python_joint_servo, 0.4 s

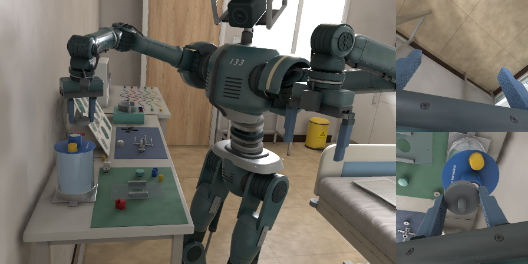R joints 108 18 -108 70 -75 91 -40, 548 -124 253, -1 -14 -99, 100 -3 -1, 46. L joints 49 110 -31 115 -70 101 -166, 279 473 328, 1 1 -100, -1 100 1, 110. Torso joints 471. Base. Camera 879 849 544, -59 -75 -30, -80 60 8
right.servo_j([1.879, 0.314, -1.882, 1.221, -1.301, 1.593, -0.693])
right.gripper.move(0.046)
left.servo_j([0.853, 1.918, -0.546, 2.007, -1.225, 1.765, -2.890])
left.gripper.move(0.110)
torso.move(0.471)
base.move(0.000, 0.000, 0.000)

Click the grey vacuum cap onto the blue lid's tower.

right.servo_j([1.828, 0.322, -1.908, 1.177, -1.343, 1.557, -0.740])
right.gripper.move(0.036)
